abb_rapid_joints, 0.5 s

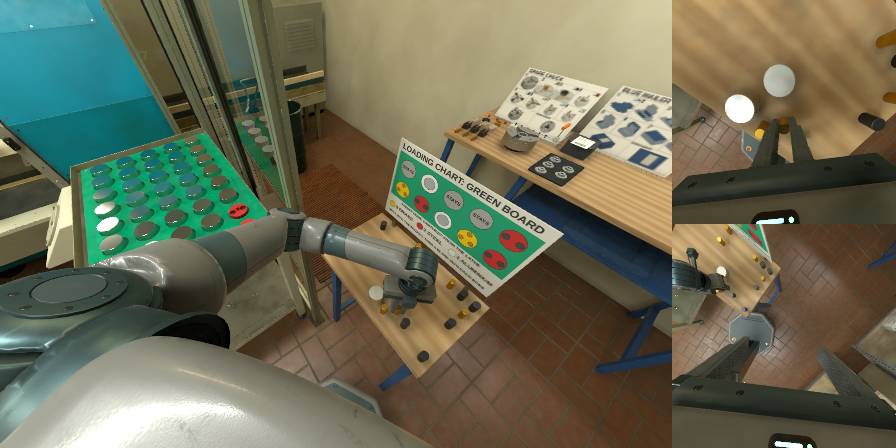R joints 131 75 -95 139 -57 104 -113, 333 -361 484, 0 0 -100, 0 -100 0, 128. L joints 52 13 -87 104 52 -93 105, 447 -31 33, 0 0 -100, 29 -96 0, 19. Torso joints 942. Base. Head 25 50. Camera 125 30 763, 58 27 -77, 42 -91 0
T_ROB_R: MoveAbsJ [130.5,75.4,-95.2,139.0,-57.2,103.8,-112.8], vmax, fine, tool0;
T_ROB_R: g_MoveTo 128.0;
T_ROB_L: MoveAbsJ [51.9,13.5,-86.5,103.5,52.4,-92.6,104.7], vmax, fine, tool0;
T_ROB_L: g_MoveTo 18.8;
Set_torso [941.9];
Set_base [0.0,0.0,0.0];
Set_head [25.0,49.9];

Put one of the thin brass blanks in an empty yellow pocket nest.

T_ROB_R: MoveAbsJ [130.5,75.4,-95.3,139.1,-57.3,103.8,-112.8], vmax, fine, tool0;
T_ROB_L: MoveAbsJ [55.4,13.6,-84.2,108.5,56.8,-97.2,107.7], vmax, fine, tool0;
T_ROB_L: g_MoveTo 0.0;
Set_base [-0.2,-0.1,0.0];
